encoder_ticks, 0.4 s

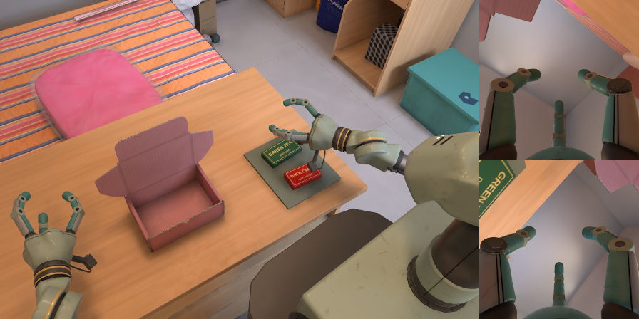R joints 0 43 -13 119 34 -27 12, 537 -251 153, 90 39 -16, 7 24 97, 82, tips 0 -50 147, 42 24 147, -42 25 147. L joints 7 46 -4 115 42 -31 -3, 587 341 233, 97 -25 -8, 4 44 -90, 68, tips 0 42 147, 36 -20 147, -37 -21 147. Torso joints 358. Base. Camera 29 287 943, 48 -37 -80, -59 -80 2
2052,2543,1897,3406,2440,1745,2179,82,0,-50,147,42,24,147,-42,25,147,2128,2567,2005,3355,2523,1701,2014,68,0,42,147,36,-20,147,-37,-21,147,358,0,0,2048

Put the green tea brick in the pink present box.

2252,2654,1755,3347,2789,1528,2312,82,0,-50,147,42,25,147,-42,25,147,2304,2693,1858,3276,2868,1468,2183,69,0,42,147,37,-21,147,-37,-21,147,357,0,0,2048
